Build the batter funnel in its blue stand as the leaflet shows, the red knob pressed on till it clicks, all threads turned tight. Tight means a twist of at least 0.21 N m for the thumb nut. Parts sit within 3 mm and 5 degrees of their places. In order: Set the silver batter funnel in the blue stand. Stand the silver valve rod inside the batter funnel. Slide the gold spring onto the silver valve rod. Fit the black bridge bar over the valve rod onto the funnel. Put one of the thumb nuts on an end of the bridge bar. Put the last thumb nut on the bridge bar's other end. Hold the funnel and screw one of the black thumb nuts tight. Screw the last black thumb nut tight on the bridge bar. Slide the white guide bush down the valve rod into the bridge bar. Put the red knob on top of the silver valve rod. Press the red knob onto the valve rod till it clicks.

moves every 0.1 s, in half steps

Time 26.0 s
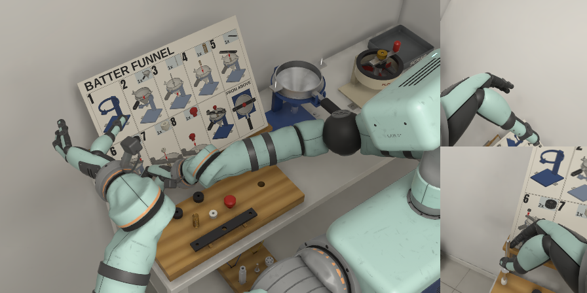C549 R451769447449579467445500584012t513522604i513557605m505537562e559726456 L444671412501505600599486500081t513510603i518411604m503411605e457710311

Rt500505500i500495500
hold
R503496499t500504500i500495500
Rt500504500i501495500
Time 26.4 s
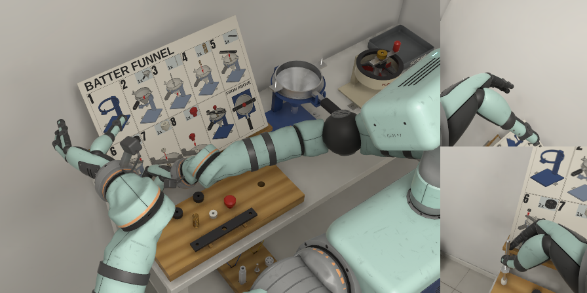C549 R451769447449579467446500584005t513527604i513552605m505537562e559726456 L444671412501505600599486500081t513510603i518411604m503411605e457710311

Ri501495500
Rt500504500
Rt500501500
Rt500505499i500494498m500500499
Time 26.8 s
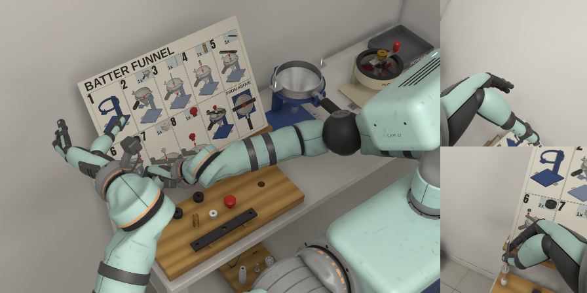C549 R451769447449579467445500584000t513530604i514547606m505537562e559726456 L444671412501505600599486500081t513510603i518411604m503411605e457710311

Rt499500500i500499500m500500501
Rt500504499i500496499m500500499
Rt501506498i501494498m500500497
Rm500500497
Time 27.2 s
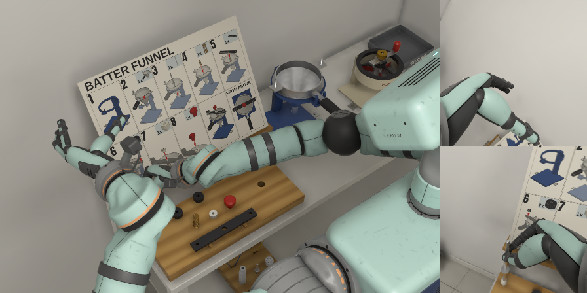C549 R451769447449579467446500584000t513531604i514546605m505537561e559726456 L444671412501505600599486500081t513510603i518411604m503411605e457710311

Rt501506498i501494498m500500497
Rm500500497
hold
Rt501504499i501495499m500500497
R503494499t500503499i500497499
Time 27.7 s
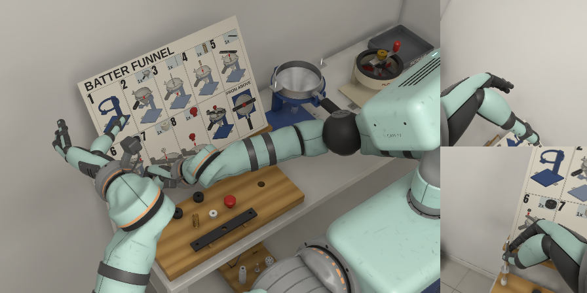C549 R451769447449579467446500584000t513531604i514545605m505537556e559726456 L444671412501505600599486500081t513510603i518411604m503411605e457710311

R503482499m500500499e496484507
R503468499e495474513
R503462499t500499501i500503501m500500503e497482510
R504464500
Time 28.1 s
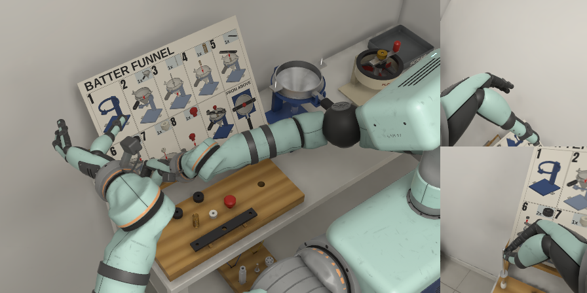C549 R451763447449579467446500584000t513533604i514545605m505537557e559722458 L444671412501505600599486500081t513510603i518411604m503411605e457710311

R506478501
Rm500500505
R503496499m500500504
hold
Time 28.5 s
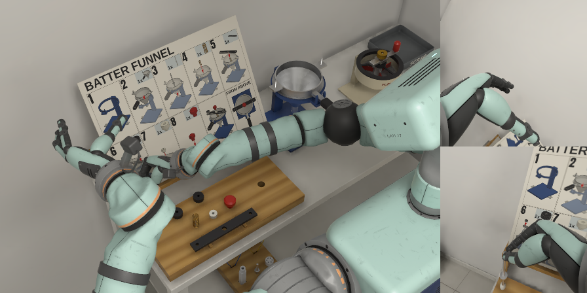C549 R451761447449579467446500584000t513532604i514546606m505537562e559722459 L444671412501505600599486500081t513510603i518411604m503411605e457710311

Rt500496500i499504500
Rt500493500i499508500
Rt500493500
hold
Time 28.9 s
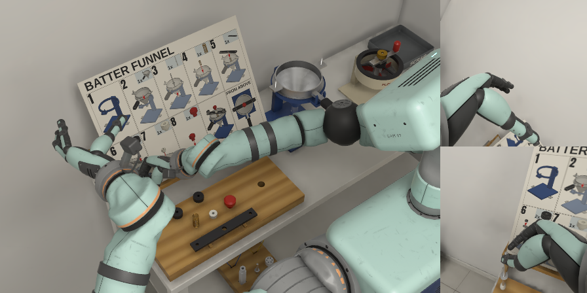C549 R451761447449579467446500584006t513526604i513553606m505537562e559721459 L444671412501505600599486500081t513510603i518411604m503411605e457710311

hold
hold
R503500499
R504510498
R502518497e494498494
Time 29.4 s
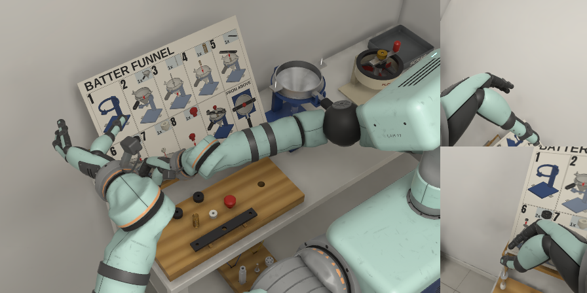C549 R451763447449579467446500584008t513525604i513554606m505537562e559722459 L444671412501505600599486500081t513510603i518411604m503411605e457710311

R500520496e491492492
R499520497e492494490
R499516497e493496489
R501512498e493498491
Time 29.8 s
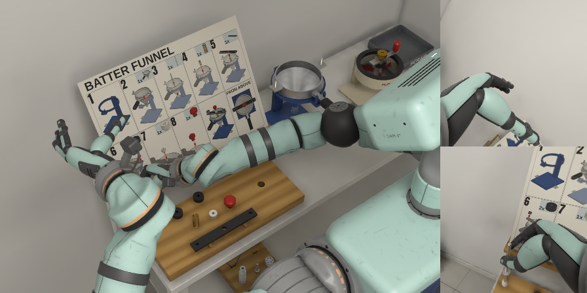C549 R450768446449579467446500584008t513525604i513554606m505537562e558721457 L444671412501505600599486500081t513510603i518411604m503411605e457710311

R504504498
hold
hold
Rt500504500i500495500
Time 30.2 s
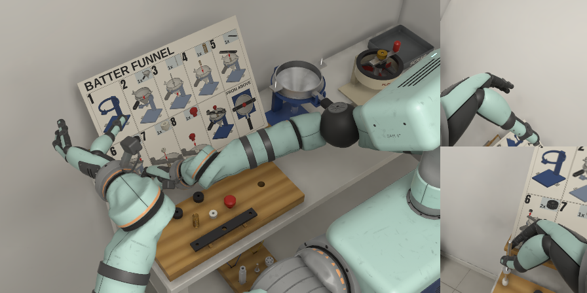C549 R450769446449579467446500584008t513525604i513554606m505537562e558721457 L444671412501505600599486500081t513510603i518411604m503411605e456710311

Rt500505500i500494500
Rt500505500i500494500
Rt500505500
Rt500503499i501495498
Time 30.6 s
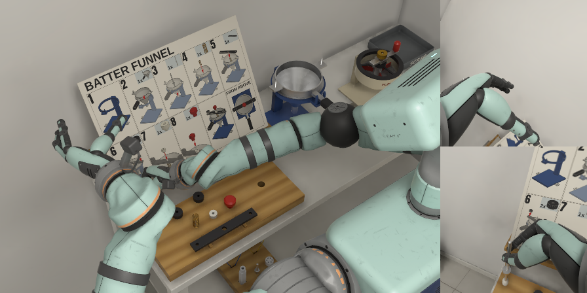C549 R450769446449579467446500584000t513530604i513548606m505537562e557721457 L444671412501505600599486500081t513510603i518411604m503411605e456710311

Rt499500500i500499500
Rt500501499i501497499
Rt501505499i501495499m500500498
Rt501504499i501495499m500500497
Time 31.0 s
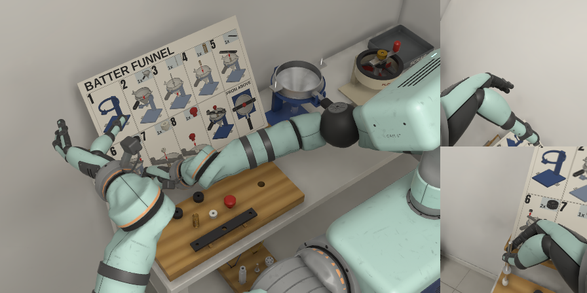C549 R450769446449579467446500584000t513531604i514546605m505537562e557721457 L444671412501505600599486500081t513510603i518411604m503411605e456710311

hold
Rt500503499i500497499m500500497
hold
R503490499m500500498
R503484499e495482504
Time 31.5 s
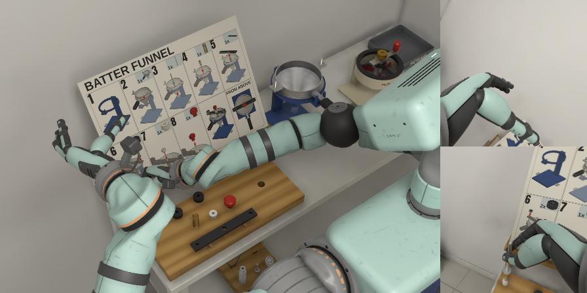C549 R450768446449579467446500584000t513531604i514546605m505537558e557721457 L444671412501505600599486500081t513510603i518411604m503411605e456710311

R503482499e494476506
R503484499e495482504
R504490500e497490501
hold
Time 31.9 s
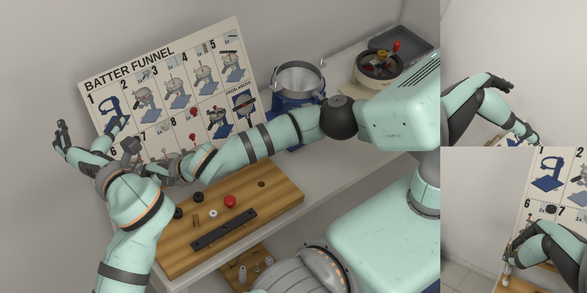C549 R450766446449579467446500584000t513531604i514546605m505537558e557717458 L444671412501505600599486500081t513510603i518411604m503411605e456710311

hold
hold
Rt501504499i501496499m500500499
hold
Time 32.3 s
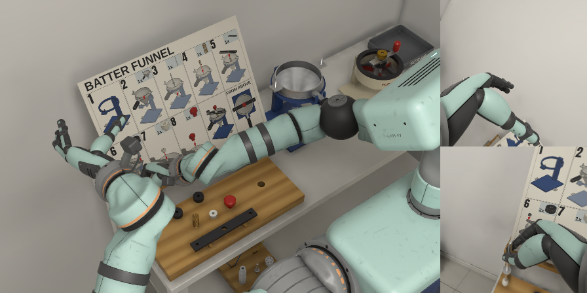C549 R450766446449579467446500584000t513531604i514546605m505537557e557717458 L444671412501505600599486500081t513510603i518411604m503411605e457710311

R503484499
R503470499t501505499i501495498e496478507
R504464500e497474510
R505464499t500499501i499503501m500500505
